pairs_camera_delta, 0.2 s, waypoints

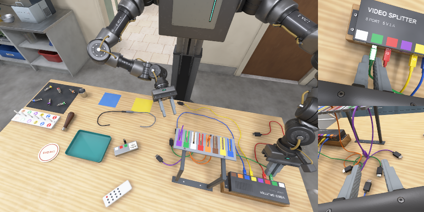R 48 33 673, 25 94 -24, -96 22 -17, 39. L 451 268 591, -9 88 47, -98 -17 12, 10. Base. Camera 693, 0 -60 -80

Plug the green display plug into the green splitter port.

R: position x=+0 y=+2 z=+0 rotation rx=+0.1 ry=+0.0 rz=+0.0 | L: position x=-2 y=+9 z=-6 rotation rx=-0.6 ry=-0.2 rz=+0.0 grip=-10 | base forward=+0 left=+0 turn_left=+0.0
